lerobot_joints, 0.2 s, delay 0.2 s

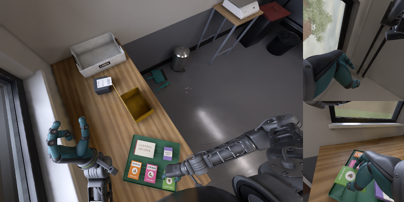R joints 17 59 -103 124 5 -19 46, 31 -60 101, -43 25 -87, 51 86 0, 32, tips 15 16 124, 15 81 126, 6 44 65, -10 42 58. L joints -31 5 -16 138 9 46 32, 346 147 595, 71 -46 54, 12 -67 -73, 25, tips 15 -19 124, 16 -75 126, 6 -44 74, -10 -40 66. Torso joints 757. Base. Head -22 68. Camera 213 -21 896, 35 -14 -93, -37 -93 0
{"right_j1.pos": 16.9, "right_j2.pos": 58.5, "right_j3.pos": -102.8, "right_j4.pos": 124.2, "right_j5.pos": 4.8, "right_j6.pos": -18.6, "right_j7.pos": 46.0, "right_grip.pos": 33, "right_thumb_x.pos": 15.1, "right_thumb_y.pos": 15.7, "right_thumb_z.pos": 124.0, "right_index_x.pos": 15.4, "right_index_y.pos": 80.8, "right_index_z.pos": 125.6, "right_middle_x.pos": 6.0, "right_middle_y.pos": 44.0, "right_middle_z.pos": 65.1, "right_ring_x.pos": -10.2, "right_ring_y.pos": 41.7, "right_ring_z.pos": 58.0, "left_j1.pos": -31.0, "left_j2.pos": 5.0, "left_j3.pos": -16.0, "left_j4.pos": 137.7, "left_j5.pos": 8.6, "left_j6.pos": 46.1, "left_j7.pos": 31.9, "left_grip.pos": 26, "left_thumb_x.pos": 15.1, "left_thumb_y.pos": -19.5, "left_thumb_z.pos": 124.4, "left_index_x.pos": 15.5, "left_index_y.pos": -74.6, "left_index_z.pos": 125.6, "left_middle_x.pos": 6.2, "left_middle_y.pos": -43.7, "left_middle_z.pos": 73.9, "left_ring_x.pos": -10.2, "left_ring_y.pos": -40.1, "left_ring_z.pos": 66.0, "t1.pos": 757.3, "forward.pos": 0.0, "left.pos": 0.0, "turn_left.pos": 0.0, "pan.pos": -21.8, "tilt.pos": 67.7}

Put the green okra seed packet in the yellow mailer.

{"right_j1.pos": 20.5, "right_j2.pos": 59.5, "right_j3.pos": -104.6, "right_j4.pos": 124.4, "right_j5.pos": 7.9, "right_j6.pos": -17.3, "right_j7.pos": 44.9, "right_grip.pos": 35, "right_thumb_x.pos": 15.1, "right_thumb_y.pos": 9.7, "right_thumb_z.pos": 125.0, "right_index_x.pos": 15.4, "right_index_y.pos": 85.8, "right_index_z.pos": 126.1, "right_middle_x.pos": 6.0, "right_middle_y.pos": 44.0, "right_middle_z.pos": 69.1, "right_ring_x.pos": -10.2, "right_ring_y.pos": 41.5, "right_ring_z.pos": 60.6, "left_j1.pos": -31.0, "left_j2.pos": 5.0, "left_j3.pos": -16.0, "left_j4.pos": 137.7, "left_j5.pos": 8.6, "left_j6.pos": 46.2, "left_j7.pos": 31.9, "left_grip.pos": 25, "left_thumb_x.pos": 15.1, "left_thumb_y.pos": -19.6, "left_thumb_z.pos": 124.6, "left_index_x.pos": 15.0, "left_index_y.pos": -74.0, "left_index_z.pos": 125.2, "left_middle_x.pos": 6.2, "left_middle_y.pos": -43.7, "left_middle_z.pos": 74.1, "left_ring_x.pos": -10.2, "left_ring_y.pos": -40.2, "left_ring_z.pos": 65.7, "t1.pos": 757.3, "forward.pos": 0.2, "left.pos": 0.0, "turn_left.pos": 0.0, "pan.pos": -21.8, "tilt.pos": 67.7}
